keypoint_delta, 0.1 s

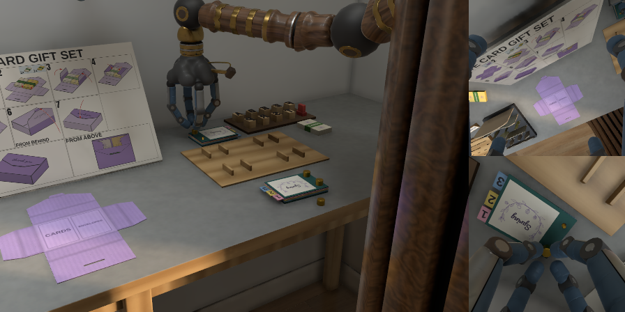R -108 419 1191, 0 100 0, -94 0 -34, 20, tips 0 -20 179, 20 0 179, 0 19 179, -19 0 178. L -362 64 974, 0 100 5, 67 -3 74, 195, tips 0 110 179, 110 0 179, 0 -110 179, -110 0 179. Camera 470, 0 40 92, 100 0 0

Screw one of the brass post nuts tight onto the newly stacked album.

R500498500494500518506500482t500499500i502500501m500502501r499500500 L500500500
